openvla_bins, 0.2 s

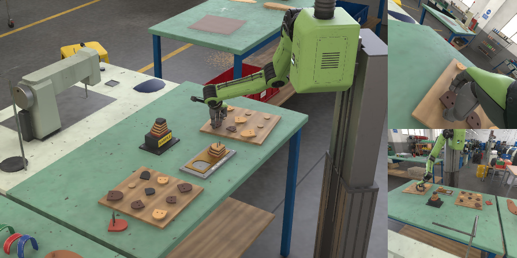R 102 -28 2583, 1 86 51, 39 -48 79, 47, tips 15 16 124, 24 77 125, 6 77 125, -10 40 66. Base. Camera 1283, -1 -87 -49

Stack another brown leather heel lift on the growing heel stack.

128 128 128 128 128 128 102 128 130 128 128 126 128 128 126 128 128 128 128 128 128 128
